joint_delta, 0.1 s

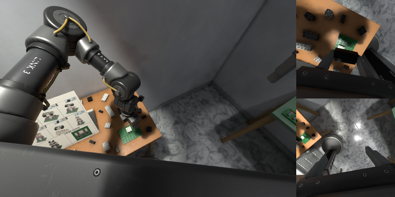R joints 159 47 -128 126 -81 44 147, 371 -350 521, 0 0 -100, 18 -98 0, 110. L joints 95 8 -127 126 -57 -16 -25, 354 118 141, 0 0 -100, -72 -69 0, 62. Torso joints 835. Camera 120 7 738, 55 6 -83, 10 -99 0

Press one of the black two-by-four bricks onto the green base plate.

R500500500500500500501500 L421503499434492461392490
